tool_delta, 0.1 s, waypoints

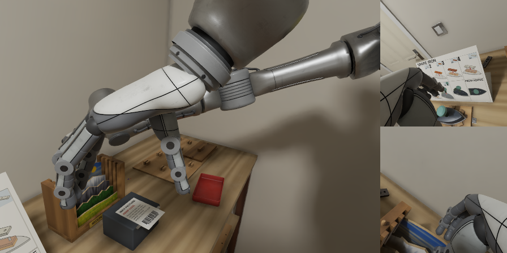R -297 379 591, 2 100 0, -90 1 44, 17, tips 16 34 133, 26 67 134, 7 67 132, -11 72 131. L -55 164 233, 0 100 0, 98 0 18, 104, tips 9 10 133, 25 -112 135, 6 -113 135, -11 -113 131. Base. Camera 534, 3 35 94, 100 -9 0

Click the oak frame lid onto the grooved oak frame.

R491497464501500499520t498490501i498511501m500511503r500506500 L501500500500500500500 B500500500
